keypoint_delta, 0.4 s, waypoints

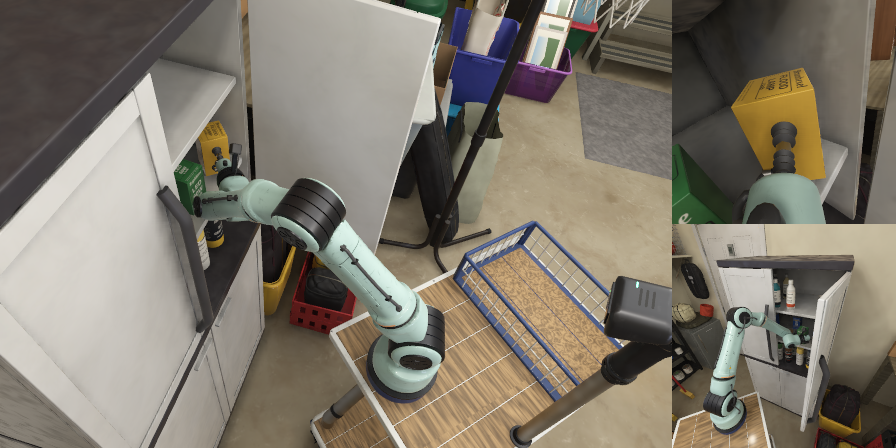R -227 857 920, -45 0 90, 90 0 45, 0. Camera 2093, 8 77 63, 100 -10 0

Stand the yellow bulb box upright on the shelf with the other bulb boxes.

R492516506495501498494501498
